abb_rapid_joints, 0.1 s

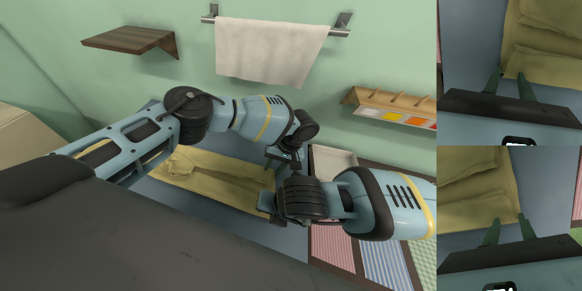R joints 106 30 -105 130 -116 78 103, 345 -78 37, 12 7 -99, 2 -100 -7, 39. L joints 110 -9 -105 56 99 -81 -114, 505 -73 36, -13 6 -99, -2 100 7, 36. Torso joints 423. Base. Head 20 52. Camera 176 26 525, 58 21 -78, 35 -94 0
T_ROB_R: MoveAbsJ [106.2,30.2,-104.7,129.9,-115.9,77.8,102.7], vmax, fine, tool0;
T_ROB_R: g_MoveTo 38.5;
T_ROB_L: MoveAbsJ [109.6,-9.0,-105.3,56.1,99.0,-81.5,-114.3], vmax, fine, tool0;
T_ROB_L: g_MoveTo 36.2;
Set_torso [423.3];
Set_base [0.0,0.0,0.0];
Set_head [20.2,51.6];

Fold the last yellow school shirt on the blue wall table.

T_ROB_R: MoveAbsJ [105.6,30.4,-105.1,129.8,-116.8,77.6,102.6], vmax, fine, tool0;
T_ROB_L: MoveAbsJ [109.1,-9.1,-105.4,55.9,98.7,-81.1,-114.3], vmax, fine, tool0;
T_ROB_L: g_MoveTo 39.2;
Set_base [0.0,0.1,0.0];
Set_head [20.1,51.5];
